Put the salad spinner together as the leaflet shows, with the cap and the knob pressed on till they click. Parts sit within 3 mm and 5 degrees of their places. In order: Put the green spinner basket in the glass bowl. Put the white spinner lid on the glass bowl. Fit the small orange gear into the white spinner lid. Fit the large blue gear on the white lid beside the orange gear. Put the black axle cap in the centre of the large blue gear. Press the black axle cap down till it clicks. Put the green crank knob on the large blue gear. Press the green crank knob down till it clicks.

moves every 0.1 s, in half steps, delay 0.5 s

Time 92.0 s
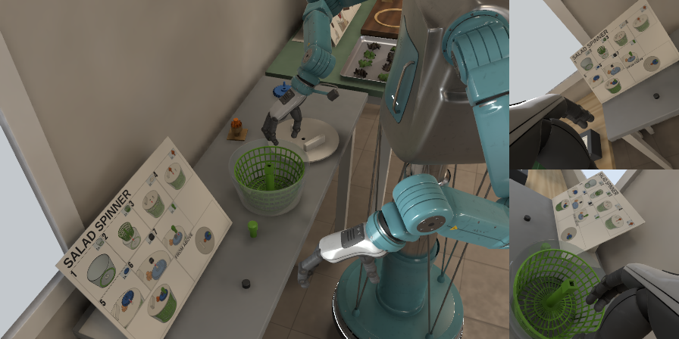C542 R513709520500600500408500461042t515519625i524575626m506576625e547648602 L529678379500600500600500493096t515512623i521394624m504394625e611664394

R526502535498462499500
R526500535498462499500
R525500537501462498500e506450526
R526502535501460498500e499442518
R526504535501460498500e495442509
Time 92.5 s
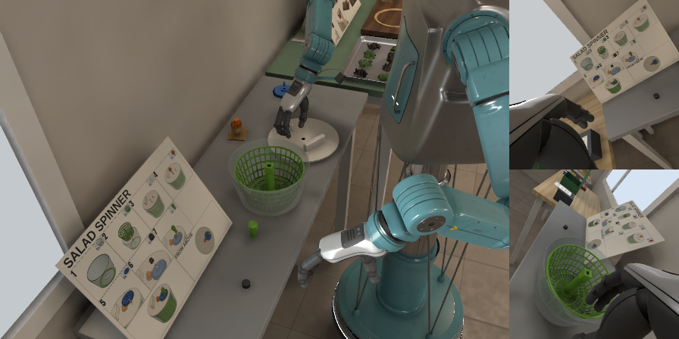C542 R519709529500600500427500432042t515519625i524575626m506576625e552641615 L529678379500600500600500493096t515512623i521394624m504394625e611664394

R525504534500462500500e497452505
R523508533500462500500e496460503
R520512529502462501500e499478502
R518514526502460501500e508506507
R517518523501460498500e513526509
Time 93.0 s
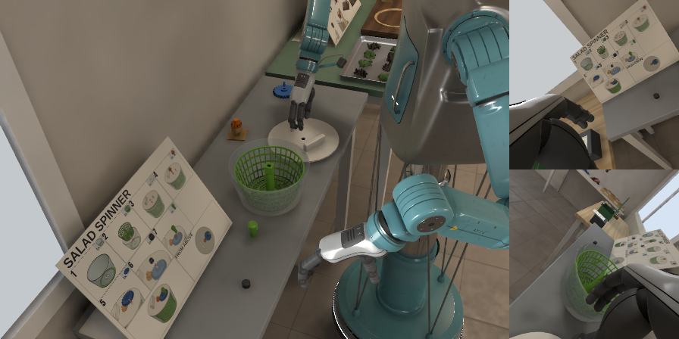C542 R527710539500600500455500411042t515519625i524575626m506576625e555630623 L529678379500600500600500493096t515512623i521394624m504394625e611664394

R517520519499460497500
R515522515500460500500
R511526513500460500500
R509530509500460500500
R507534508500460500500
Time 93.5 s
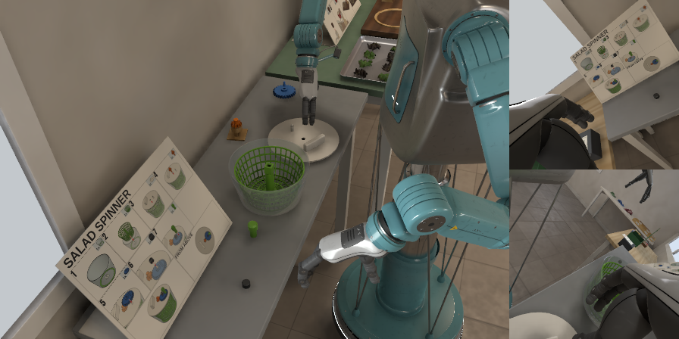C542 R532712547499600500487500401042t515519625i524575626m506576625e555622625 L529678379500600500600500493096t515512623i521394624m504394625e611664394

R505536507499460502500
R503538504500460500500
R501540503500462500500
R500536500502466501500e480522466
R502530501502474501500e483516472
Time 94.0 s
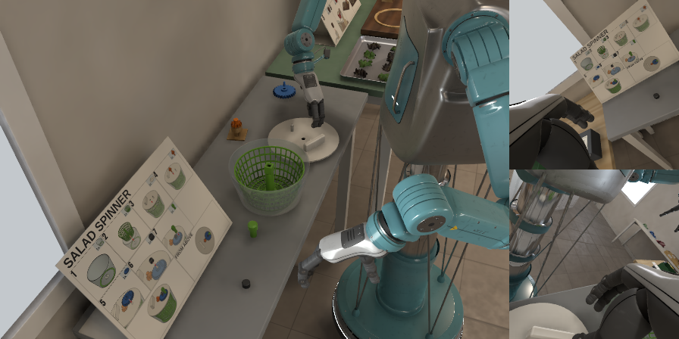C542 R535718551500600500522500403042t515519625i524575626m506576625e557631625 L529678379500600500600500493096t515512623i521394624m504394625e611664394

R500518500500484500500e491508484
hold
hold
hold
R501518503502502501500t500504500i500497500m500497500
